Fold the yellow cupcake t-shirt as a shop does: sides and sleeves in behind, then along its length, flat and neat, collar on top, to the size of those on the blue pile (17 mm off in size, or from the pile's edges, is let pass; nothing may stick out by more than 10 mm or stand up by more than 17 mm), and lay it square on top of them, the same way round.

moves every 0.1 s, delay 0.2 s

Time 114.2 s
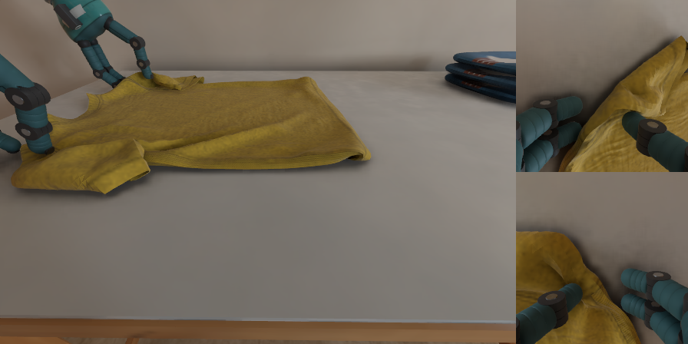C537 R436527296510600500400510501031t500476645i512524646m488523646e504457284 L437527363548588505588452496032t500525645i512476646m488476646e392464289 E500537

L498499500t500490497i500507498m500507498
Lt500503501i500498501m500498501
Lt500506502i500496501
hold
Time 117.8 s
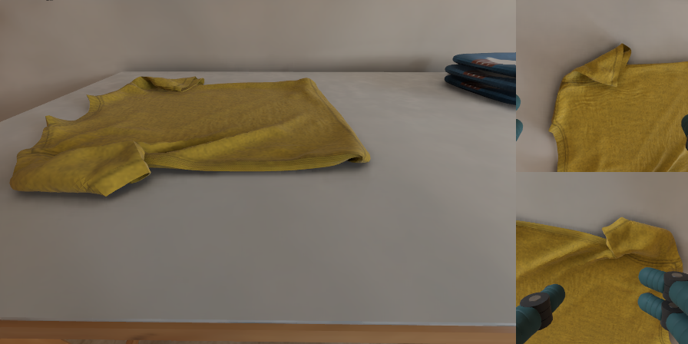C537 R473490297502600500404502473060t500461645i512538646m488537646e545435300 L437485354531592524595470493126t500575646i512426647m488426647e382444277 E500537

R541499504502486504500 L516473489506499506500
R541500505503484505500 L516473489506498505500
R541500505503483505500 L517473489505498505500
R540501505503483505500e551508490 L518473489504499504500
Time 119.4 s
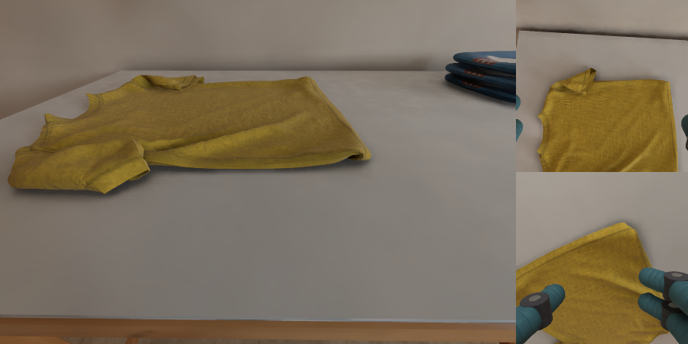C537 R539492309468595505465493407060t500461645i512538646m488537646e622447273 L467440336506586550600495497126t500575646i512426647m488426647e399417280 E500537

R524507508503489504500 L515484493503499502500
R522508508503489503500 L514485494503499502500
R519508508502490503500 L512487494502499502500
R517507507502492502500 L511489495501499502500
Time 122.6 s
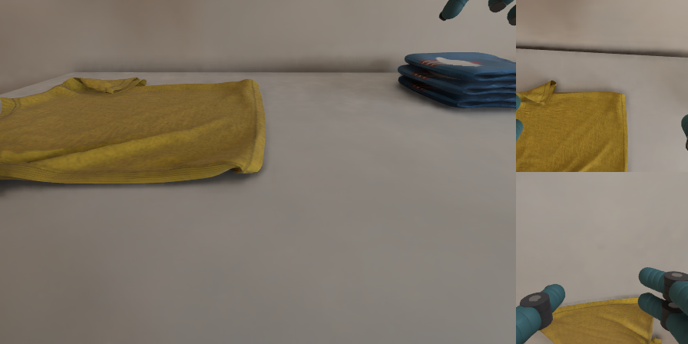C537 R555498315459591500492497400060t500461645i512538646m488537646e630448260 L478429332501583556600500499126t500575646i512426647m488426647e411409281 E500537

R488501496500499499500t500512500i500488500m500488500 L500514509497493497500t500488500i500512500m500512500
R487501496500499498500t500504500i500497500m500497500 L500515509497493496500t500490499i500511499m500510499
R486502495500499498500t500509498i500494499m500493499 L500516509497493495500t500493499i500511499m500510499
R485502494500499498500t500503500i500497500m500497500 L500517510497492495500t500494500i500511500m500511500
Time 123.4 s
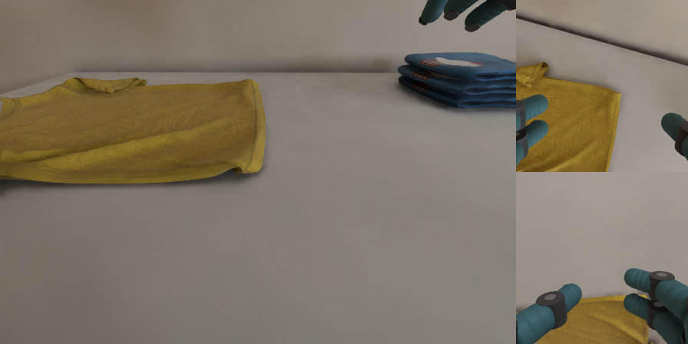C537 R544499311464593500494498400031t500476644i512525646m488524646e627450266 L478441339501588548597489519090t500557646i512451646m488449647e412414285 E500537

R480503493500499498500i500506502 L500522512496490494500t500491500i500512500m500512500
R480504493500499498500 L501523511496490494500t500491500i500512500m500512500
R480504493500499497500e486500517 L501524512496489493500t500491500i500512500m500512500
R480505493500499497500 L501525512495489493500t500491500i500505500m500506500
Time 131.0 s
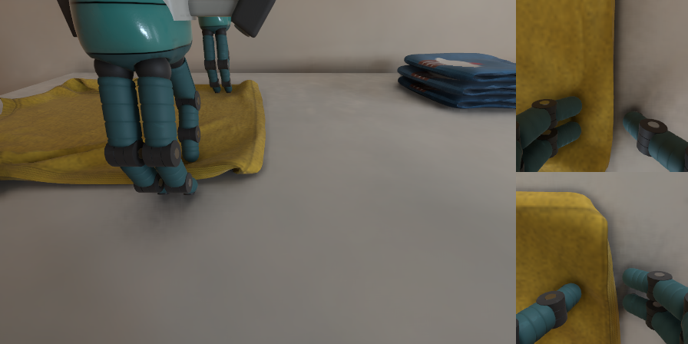C537 R481529290500600500500500400033t500474645i512525647m488525646e555464305 L482529364504600500501500600033t500526646i512476646m488475646e435461305 E500537

R501502502t500502500i500499500m500499500 L500503498i500504500m500504500
R501502502t500507498i500494498m500494498 L500502499t500497501m500504501
R500502502t500519493i500484495m500485495 L500503499i500503501m500504500
R500502502t500529486i500477491m500477491 L500503498t500495500i500503501m500504500
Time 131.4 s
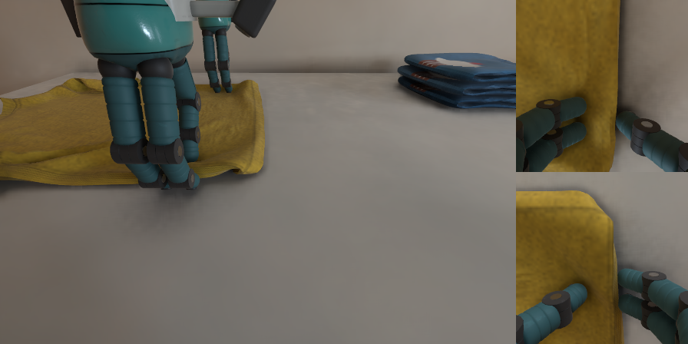C537 R481529291500600500500500400024t500479645i512521646m488521646e555464305 L482529363504600500501500600024t500521645i512480646m488480646e434461305 E500537

R500502502i500480492m500480492 L500503498t500496500i500503501m500505500
R500501503t500516492i500485494m500485494 L500503498t500495500i500503501
R500502503 Lt500495500i500503501m500504500
R500503503t500516492m500485494 L499503499t500495500i500503501m500505500
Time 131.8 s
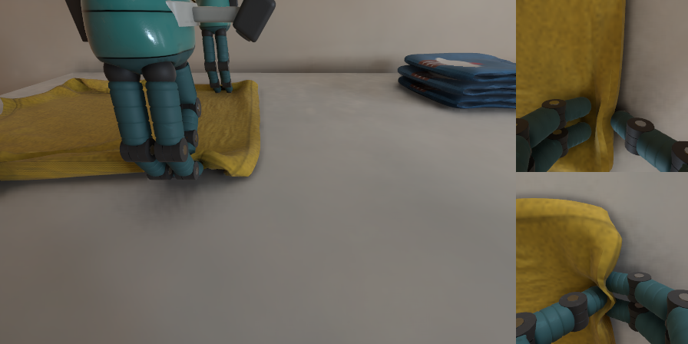C537 R481529291500600500500500400000t500495639i512507642m488508642e555464305 L482529362504600500501500600014t500515646i512483646m488484646e433460305 E500537

Ri500485493 L499503498t500495500i500504501
R501502502t500516491i500484493m500484493 Lt500495500i500504501m500505500
Rt500517491 Lt500495500i500504501m500505500
R500503502t500517490m500483492 Lt500494500i500505500m500505500
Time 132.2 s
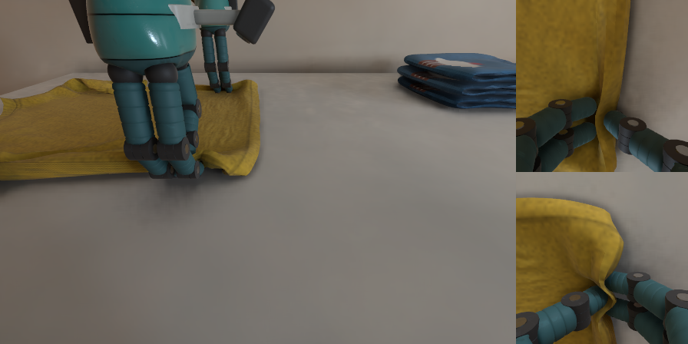C537 R481530292500600500500500400000t500496640i512507643m488508643e555465305 L482529361504600500501500600004t500510646i512488646m488489647e432460305 E500537

Ri500483492 L500504501t500494500i500505500m500505500
Rt500517490 Lt500494499i500501500m500506499
Lt500497499m500507499
L500504501t500491496i500506498m500507497
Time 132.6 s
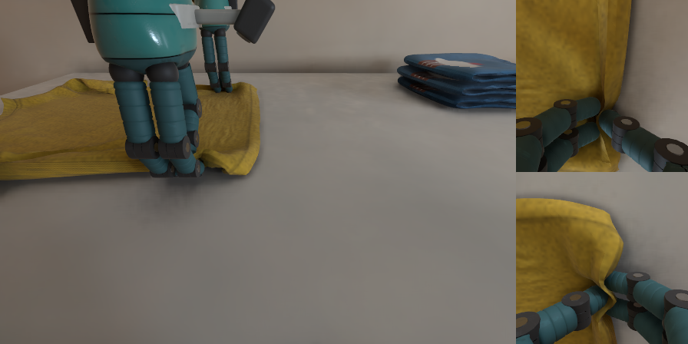C537 R481530292500600500500500400000t500496640i512507644m488508644e555465305 L482529361504600500501500600000t500506647i512491647m488491648e432460305 E500537

Lt500479488i500515493m500516492
Lt500470480i500523489m500524487
Lt500468478i500523488m500526486
Li500522488m500526486
Lt500470479
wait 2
R500496501 L499497502
R499489500 L498491502
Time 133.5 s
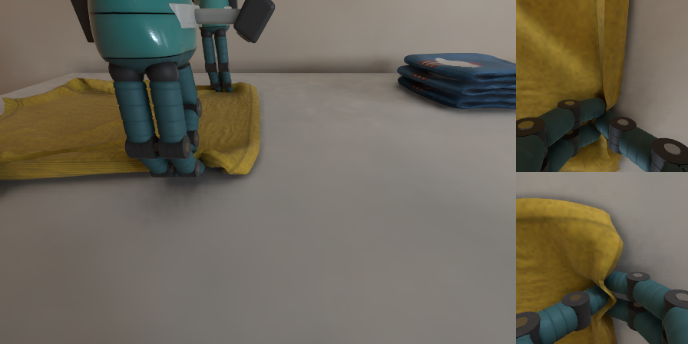C537 R481530292500600500500500400000t500496640i512507644m488508644e555465305 L482529361504600500501500600000t500503646i512494645m488492647e432460305 E500537

R499483499 L498485502
R498481499t500518489i500482491 L498482501
R497481499500500498500m500482491 L497482501500500499500
R497483499500500496500 L497483502500500497500
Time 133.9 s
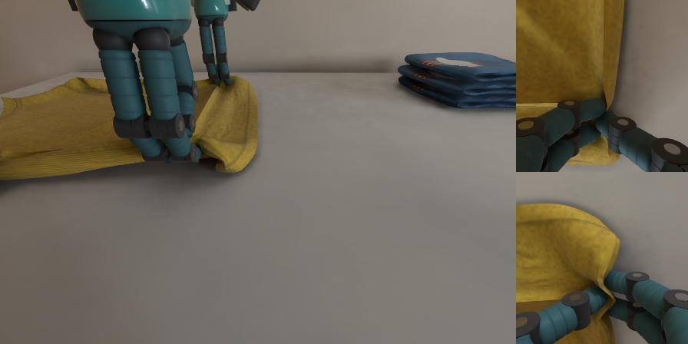C537 R481524292500600500500500400000t500496640i512507644m488507644e555462305 L481525361504600500501500600000t500503646i512494645m488492647e431458305 E500537

R496483499500500493500 L496484501500500494500
R496482499500500491500t500519489 L496484501500500492500
R495483498500500490500 L495484501500500491500
R495484498500500490500 L495485501500500491500
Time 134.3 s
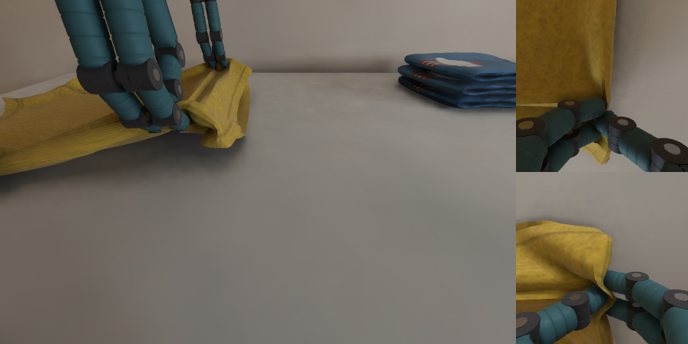C537 R480516292508600500500500400000t500496641i512507644m488507644e551457304 L480517362511599500501500600000t500503646i512494645m488492647e428455304 E500537

R496485499500500490500m500482491 L495486501500500491500
R496487499500500490500e478482493 L496487501499500491500
R495489499500500490500e476479491 L496488501499500491500
R495490499500500491500e479483491 L496490500500500491500
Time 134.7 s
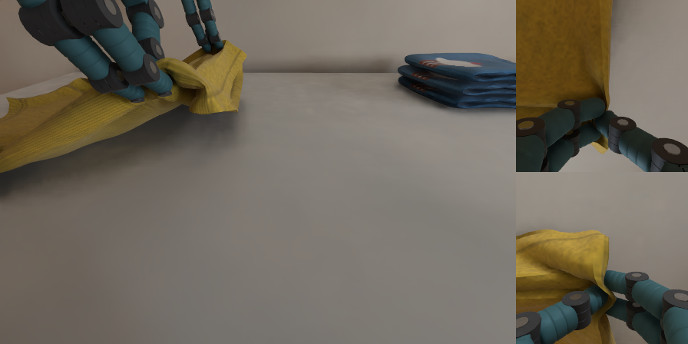C537 R478509291522597500499500400000t500496641i512507644m488507644e541451303 L478510362524597500501500600000t500503645i512494645m488492647e421454302 E500537

R496492500500500492500i500482491e480486491 L496491500501500492500
R496495500500500493500e482487491 L496493501500500493500
R496496499500500494500t500520488e483492492 L497495501500500494500
R497497499500500495500e487493493 L497496501500500495500
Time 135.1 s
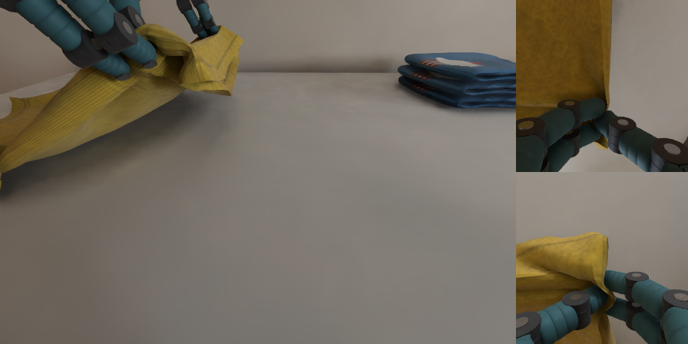C537 R477505291535594500499500400000t500496641i512507644m488507644e531443299 L477506363536593500501500600000t500503645i512494646m488493647e415454301 E500537

R499499500500500497500e493496496
Ri500481491m500481491e498499499
hold
Rm500481490 L500500500
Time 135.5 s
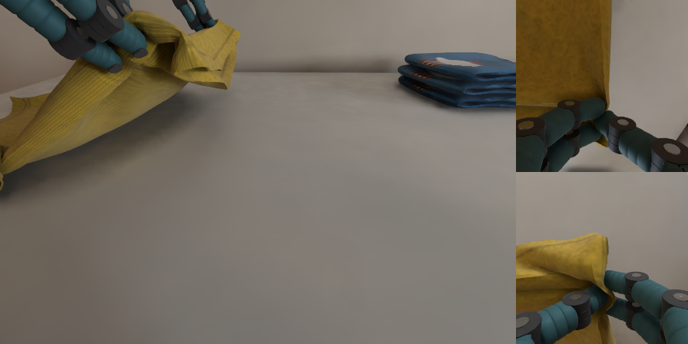C537 R476504291541591500499500400000t500496641i512507644m488507644e526440296 L476504363541591500501500600000t500503645i512494646m488493647e413455300 E500537

Rt500521487i500481490
Rm500481490
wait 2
R501503500e501499500 L502504500
R503508500e501498500 L504508499
R504511500e502497500 L504511499
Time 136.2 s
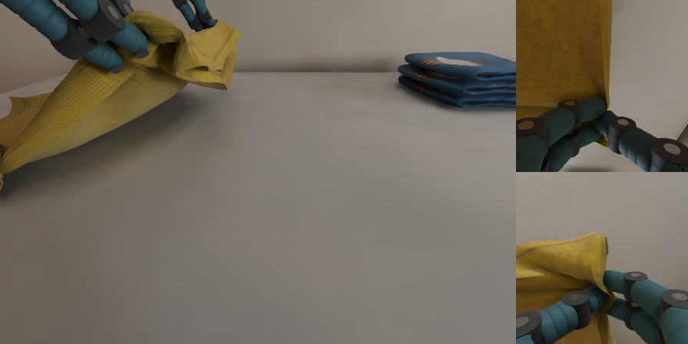C537 R476505291541591500499500400000t500496641i512506645m488507645e526440296 L476505363541591500501500600000t500503645i512494646m488493647e413455300 E500537

R503512500e501499500 L504512500
R502513501e499501500 L503514499
R501515500 L502514499
R501516500 L500516499
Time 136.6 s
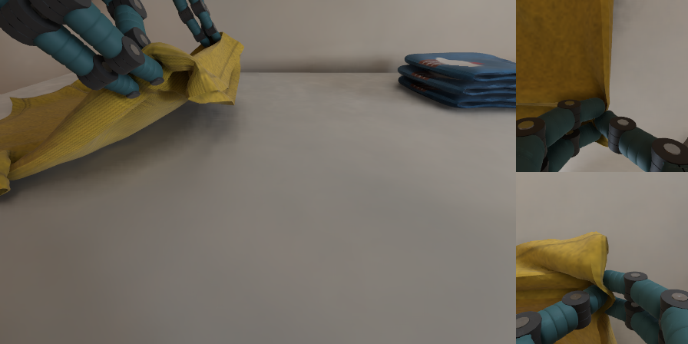C537 R477509291541591500499500400000t500496641i512506645m488507645e527439296 L478509362541591500501500600000t500503645i512494646m488493647e413457300 E500537

R500516500 L500515500
R497517500 L497518500
R493518500 L493518500
R491516500 L491516499
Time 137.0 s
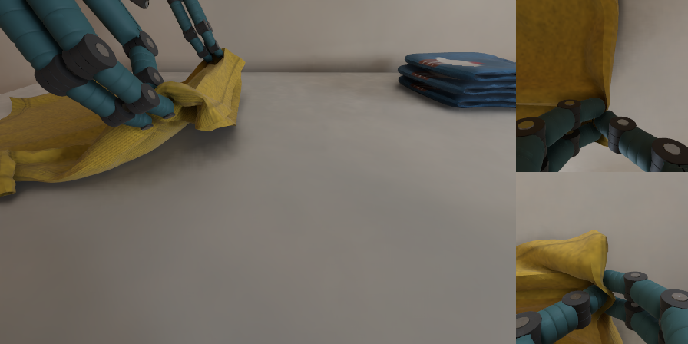C537 R477516291541591500499500400000t500496641i512506645m488507645e526442296 L478516362541591500501500600000t500503645i512494646m488493647e413460300 E500537

R492513500500500501500 L491514499500500501500
R494511500500500504500 L493511500500500504500
R495509500500500506500 L495508500500500506500
R496507500500500507500 L497506500500500506500
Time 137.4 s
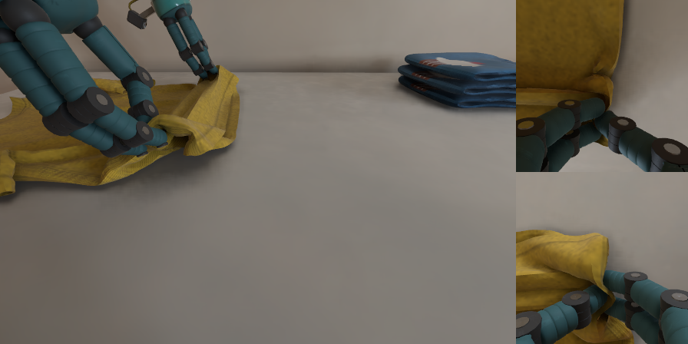C537 R474523291540592500499500400000t500496641i512506645m488507645e523447296 L474523362540592500501500600000t500503645i512494646m488493647e411464299 E500537

R496506500500500506500 L497506500501500506500
R497505500500500506500 L498505500500500506500
R498503501500500506500 L498504500500500506500
R499502501500500505500 L499503500500500505500
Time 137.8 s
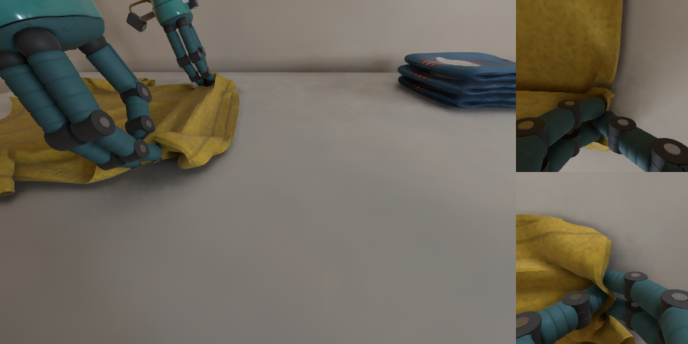C537 R472526291531595500500500400000t500496641i512506645m488507645e525449297 L472526362531595500501500600000t500503645i512494645m488493647e412463300 E500537

R499501500500500504500 L499501500500500504500
hold
hold
hold
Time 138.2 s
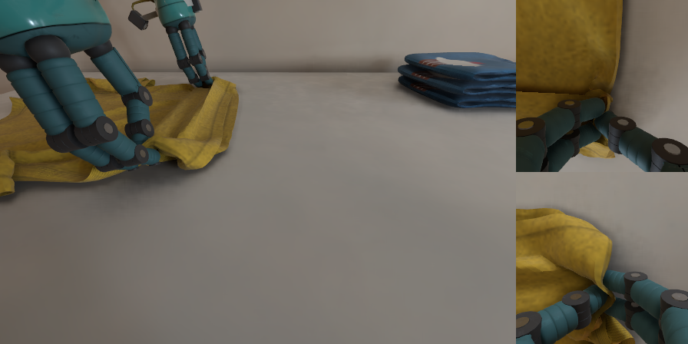C537 R471527292524597500499500400000t500496641i512506645m488507645e529450299 L472527362525597500501500600000t500503645i512494645m488493647e415462301 E500537

hold
hold
L500501499
hold
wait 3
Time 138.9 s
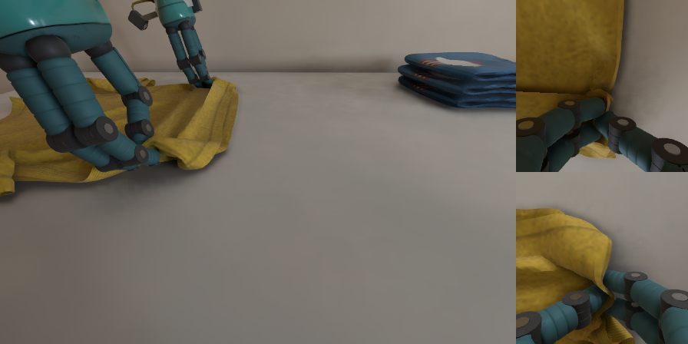C537 R471527292524597500499500400000t500496641i512506645m488507645e529450299 L472527361525597500501500600000t500503645i512494645m488493647e415462301 E500537

hold
R502499500 L502499500
R505499500 L505499501
R507498501 L507498501
R508498500 L508498500
R508498500 L508499500
R509498500 L509499500
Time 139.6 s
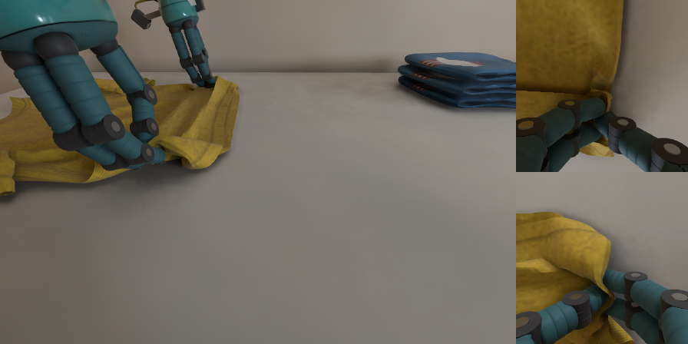C537 R473526292524597500500500400000t500496641i512506645m488507645e531449299 L473526362525597500501500600000t500503645i512494645m488493647e416462301 E500537

R510499500 L509499500
R510500500 L510500500
R509501500 L510501500
R509501500 L509501500
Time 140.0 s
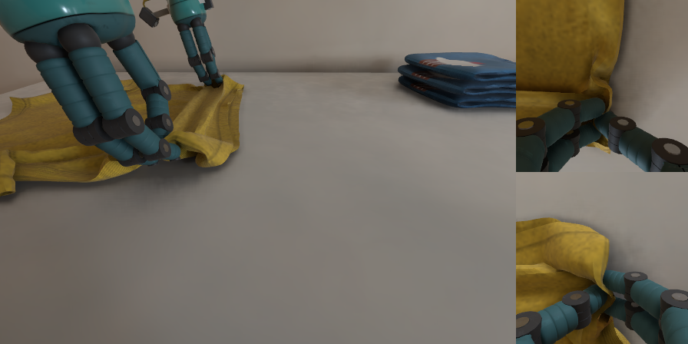C537 R477525292524597500499500400000t500496641i512506645m488507645e534448301 L477526361525597500501500600000t500503645i512494645m488493647e419462302 E500537

R509501500 L508501500
R508501500 L508501500
R507501500 L507501500
R506501500 L505501501
